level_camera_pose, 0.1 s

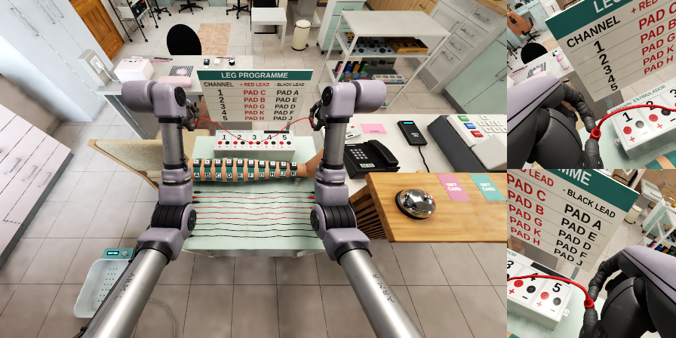R 218 462 453, -20 98 -4, 5 5 100, 1, tips 16 34 108, 22 56 110, 5 45 64, -12 42 57, -28 40 51. L -217 465 454, 20 98 -5, 4 -6 -100, 0, tips 16 -35 108, 22 -56 109, 5 -45 64, -12 -43 57, -28 -40 52. Base. Head 0 60. Camera 1579, 0 87 50, 100 0 0
R555615363480598496505505600001t500500500i500500500m500500500r500500500l500500500 L446616364520598495504494400000t500500500i500500500m500500500r500500500l500500500 B500500500 E500500

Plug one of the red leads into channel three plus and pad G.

R555615363480598496505505600000t501505499i500495497m500500499l500499500 L446616363520598495504494400001t502496498i500504498 B529499500 E501500
